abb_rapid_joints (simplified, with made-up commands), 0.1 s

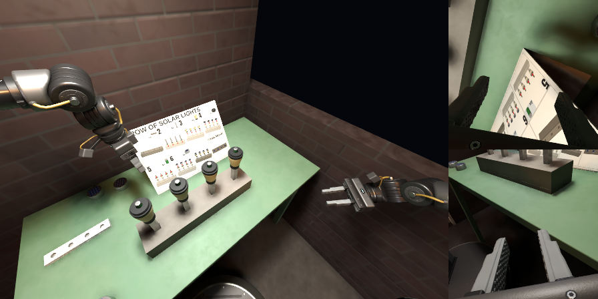R joints 67 73 -109 83 -14 65 -148, 426 -398 99, 7 95 -32, 100 -4 8, 35. L joints 111 45 -112 107 -72 15 -75, 510 305 217, 1 -13 -99, 72 69 -8, 78. Torso joints 699. Base. Camera 131 -1 659, 70 -1 -71, -2 -100 0
T_ROB_R: MoveAbsJ [66.9,73.1,-108.8,83.5,-14.4,64.7,-148.4], v10, fine, tool0;
T_ROB_R: g_MoveTo 34.9;
T_ROB_L: MoveAbsJ [110.7,45.4,-112.2,107.0,-72.1,14.9,-74.6], v10, fine, tool0;
T_ROB_L: g_MoveTo 77.6;
Set_torso [699.4];
Set_base [0.0,0.0,0.0];

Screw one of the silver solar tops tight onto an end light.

T_ROB_R: MoveAbsJ [66.8,73.0,-108.8,83.4,-14.3,64.7,-148.5], v10, fine, tool0;
T_ROB_L: MoveAbsJ [110.1,49.7,-116.4,102.6,-71.9,13.9,-78.2], v300, fine, tool0;
